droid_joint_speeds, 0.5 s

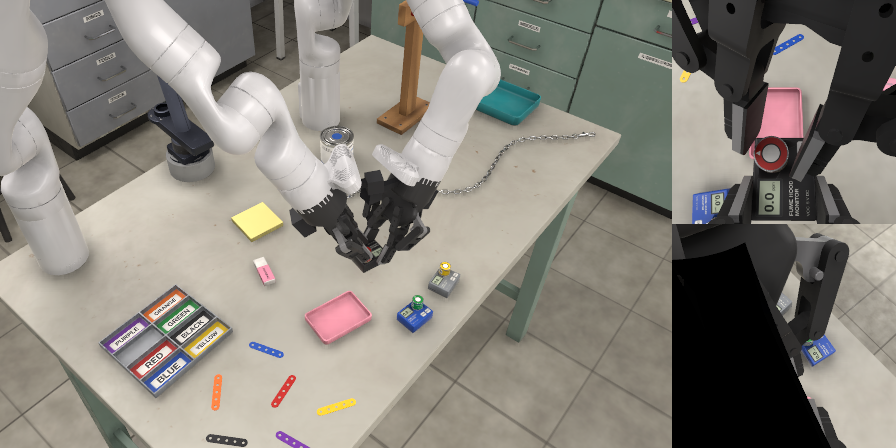R joints 21 30 -10 105 -26 21 52, 524 1 162, 27 42 -87, 84 -54 0, 27. L joints 23 41 14 91 -48 58 -65, 529 44 135, -8 -49 -87, -99 16 0, 39. Camera 1003 -485 886, -52 48 -71, 68 74 0

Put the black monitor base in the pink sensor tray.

[-0.31, -0.33, -0.10, 0.18, -0.05, 0.23, 0.19, 0.69, 0.04, 0.03, -0.01, -0.01, -0.02, -0.04, -0.02, 0.66]
